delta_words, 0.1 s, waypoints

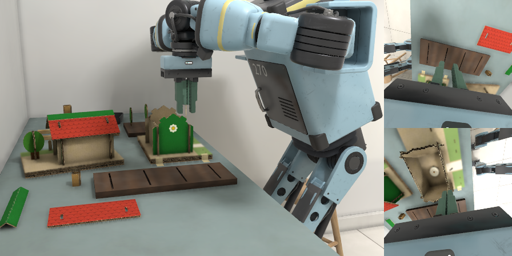R -15 204 1167, 1 100 -1, 96 0 28, 1. L -12 175 903, 1 100 0, -96 1 -28, 20. Base. Camera 361, 0 24 97, 100 -1 0

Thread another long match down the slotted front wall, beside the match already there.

R down 8 close 1 L tipleft 1 B500499500
